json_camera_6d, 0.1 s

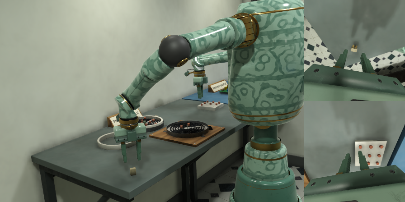R 291 -31 2019, 8 97 22, 39 -24 89, 24. L -73 206 1228, 6 97 24, 97 -12 22, 40. Base. Camera 551, -7 -97 -23
{"right": {"position": [0.291, -0.031, 2.019], "rotation": [-0.915, -0.013, 0.403, 0.394, -0.239, 0.887], "gripper": 0.024}, "left": {"position": [-0.073, 0.206, 1.228], "rotation": [-0.240, -0.215, 0.947, 0.969, -0.116, 0.220], "gripper": 0.040}, "base": [0.000, 0.000, 0.000]}

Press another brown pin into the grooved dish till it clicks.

{"right": {"position": [0.299, -0.019, 2.042], "rotation": [-0.916, -0.018, 0.401, 0.393, -0.243, 0.887], "gripper": 0.024}, "left": {"position": [-0.073, 0.206, 1.228], "rotation": [-0.240, -0.215, 0.947, 0.969, -0.116, 0.220], "gripper": 0.040}, "base": [0.000, 0.000, 0.000]}
